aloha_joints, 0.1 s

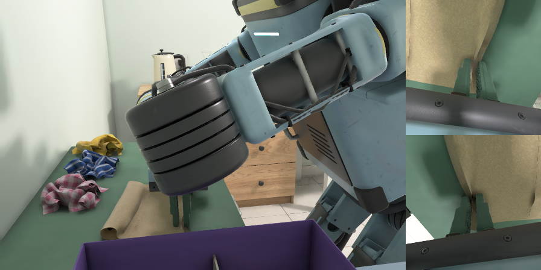R joints 84 25 -86 121 60 -96 11, 335 -56 793, 0 -1 -100, 99 -13 0, 10. L joints 99 29 -101 121 68 -81 -3, 355 85 793, 0 0 -100, -99 13 0, 10. Torso joints 417. Base. Camera 371 716 1153, -10 -95 -28, -99 11 -4
[1.736, 0.507, -1.768, 2.107, 1.181, -1.419, -0.045, 0.09, 1.458, 0.429, -1.504, 2.106, 1.047, -1.682, 0.187, 0.09, 0.417, 0.000, 0.000, 0.000]

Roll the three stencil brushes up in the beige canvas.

[1.734, 0.507, -1.770, 2.101, 1.179, -1.416, -0.048, 0.07, 1.454, 0.429, -1.508, 2.102, 1.041, -1.677, 0.184, 0.07, 0.416, 0.000, 0.000, 0.000]
